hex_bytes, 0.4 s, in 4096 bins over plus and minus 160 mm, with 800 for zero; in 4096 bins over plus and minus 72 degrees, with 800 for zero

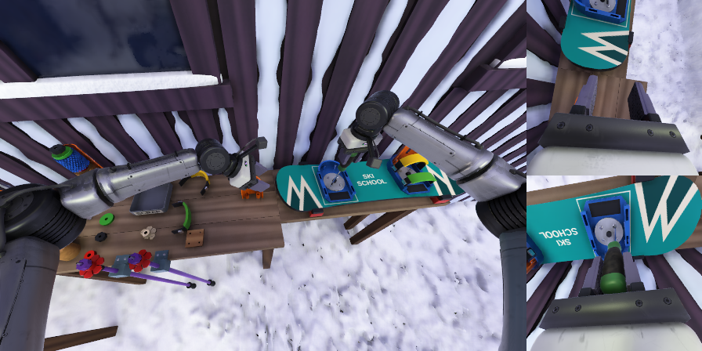R 276 435 377, 0 100 0, -99 0 -17, 29. L -5 454 306, 70 71 8, 11 0 -99, 50. Base. Head -6 55. Camera 662, 0 82 57, 100 0 0

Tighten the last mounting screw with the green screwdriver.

7F27FF8028047FE28FFEF800800800800800800775800800800800800
